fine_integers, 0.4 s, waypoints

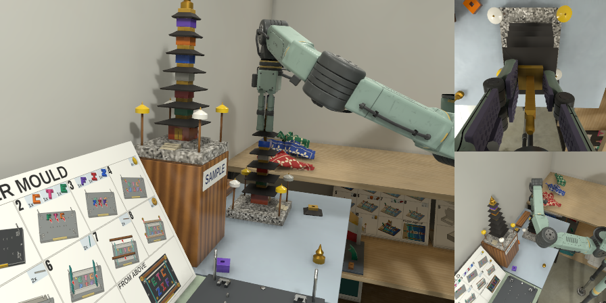R 716 -37 264, 0 0 -100, 17 -99 0, 27. Base. Camera 300 1048 427, 43 -88 -21, -89 -45 5
71629,-3668,26424,-31280,-2610,-44,2705,0,0,0

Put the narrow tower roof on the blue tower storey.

71630,-3681,24956,-31289,-2611,-37,1743,7,4,1
